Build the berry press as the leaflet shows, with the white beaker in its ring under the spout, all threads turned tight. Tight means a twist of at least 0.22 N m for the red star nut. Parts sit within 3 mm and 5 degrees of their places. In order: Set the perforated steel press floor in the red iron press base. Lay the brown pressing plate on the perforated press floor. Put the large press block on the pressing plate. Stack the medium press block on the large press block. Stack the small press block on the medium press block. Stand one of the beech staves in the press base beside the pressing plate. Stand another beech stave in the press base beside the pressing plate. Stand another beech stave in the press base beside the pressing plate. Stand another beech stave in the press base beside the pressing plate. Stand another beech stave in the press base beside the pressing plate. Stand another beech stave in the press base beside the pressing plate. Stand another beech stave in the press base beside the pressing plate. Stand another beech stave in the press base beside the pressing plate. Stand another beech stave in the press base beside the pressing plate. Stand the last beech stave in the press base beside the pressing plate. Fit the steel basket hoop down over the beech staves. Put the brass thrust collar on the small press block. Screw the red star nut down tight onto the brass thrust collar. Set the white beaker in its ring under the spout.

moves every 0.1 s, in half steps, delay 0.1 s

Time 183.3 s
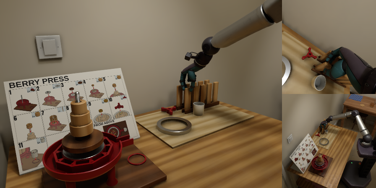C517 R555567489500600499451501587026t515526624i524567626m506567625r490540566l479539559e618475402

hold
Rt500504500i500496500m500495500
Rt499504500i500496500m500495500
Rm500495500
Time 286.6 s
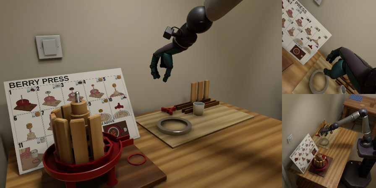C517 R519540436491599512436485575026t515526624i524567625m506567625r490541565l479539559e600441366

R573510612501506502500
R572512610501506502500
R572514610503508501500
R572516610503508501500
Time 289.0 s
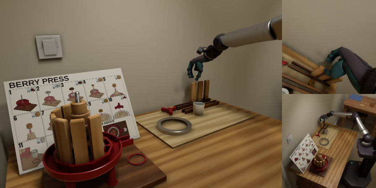C517 R569560515491599515451483585026t515526624i524567625m506567625r490541565l479539559e630494408

R499530494
R499538494502500499500
R499536494
R499528494
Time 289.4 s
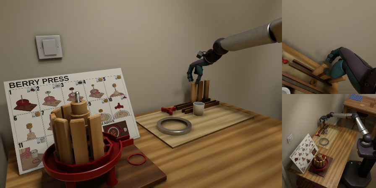C517 R569565515491598515451483585026t515526624i524567625m506567625r490541565l479539559e630496409

hold
R500504496
hold
R501498497
hold
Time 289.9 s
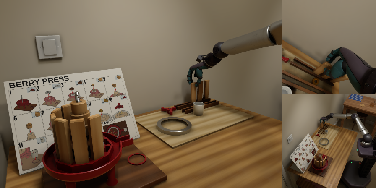C517 R569568515491598515451482585026t515526624i524567625m506567625r490541565l479539559e630497409

hold
hold
R498498496
R497498495500502500500
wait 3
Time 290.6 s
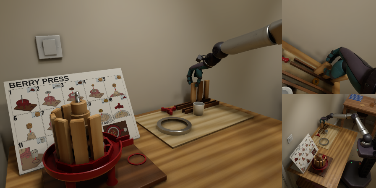C517 R569568514492598515451483586026t515526624i524567625m506567625r490541565l479539559e629496409

Rt500505500i500497500m500495500
hold
Ri500497500m500495500
Rt499504500i500497500m500495500
Rt499504500i500497500m500495500
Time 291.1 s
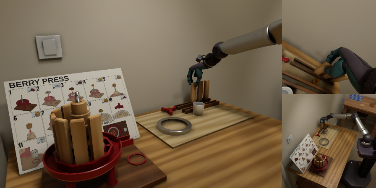C517 R569568514492598515451483586017t516531624i524564625m506562625r490541565l479539559e629496409

Ri500497500m500495500
Rt500504500i500496501m500496500
Rt500499500m500499500
Rt500499500i500496500
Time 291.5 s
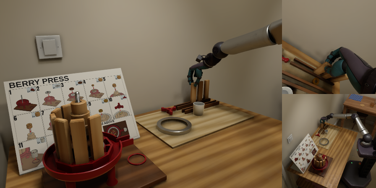C517 R569568514492598515451483586011t515534625i524560626m506558626r490541565l479539559e629496409

Rt500505499i500498499m500496499
Rt501514496i499495498m500493497r500500498l500501498
Rt502521493i499493497m500490495r500500497l500500497
R501494497t502521492i498491496m499489494l501500497
